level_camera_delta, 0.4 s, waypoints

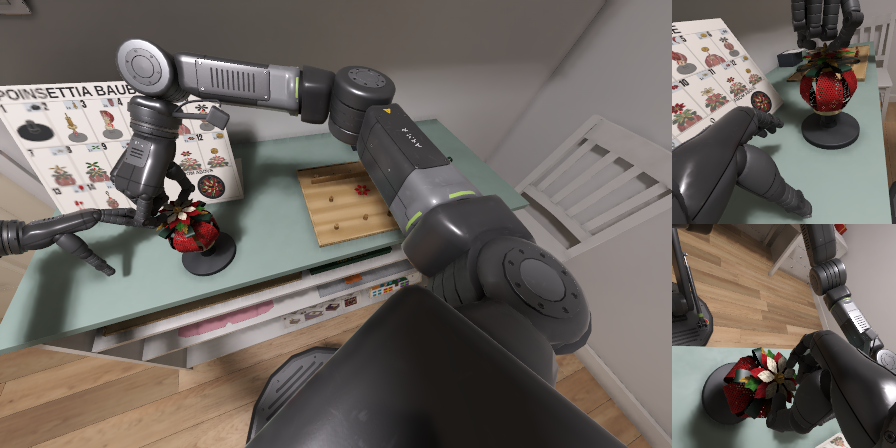R -281 346 273, -8 100 3, -30 1 -96, 22, tips 17 21 107, 17 72 108, 6 44 68, -10 41 61, -21 40 55. L -412 445 248, 54 84 -1, -46 29 -84, 96, tips 15 12 123, 21 -106 124, 4 -106 125, -13 -107 122, -28 -104 102. Base. Head -43 49. Camera 1306, 6 80 60, 100 -7 0

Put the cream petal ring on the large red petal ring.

R500500500500500500508t498495500i499507499m500500506r500499505l500498503 L500500500 B500500500
